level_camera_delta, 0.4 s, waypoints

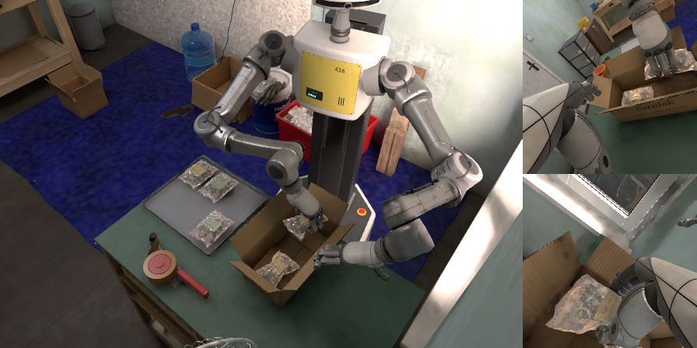R 118 1089 795, -5 100 5, 75 7 -65, 38, tips 14 22 134, 25 77 135, 7 75 135, -12 73 132. L 215 994 561, 0 100 0, 97 0 -26, 104, tips 6 39 115, 25 -143 112, 6 -143 112, -12 -143 108. Base. Camera 2003, -2 73 68, 100 3 0

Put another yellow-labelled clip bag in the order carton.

R500581501500500500485t500503500i500499500m500499500r500499499 L500500500t500501499i500500500m500500500r500500500 B500500500
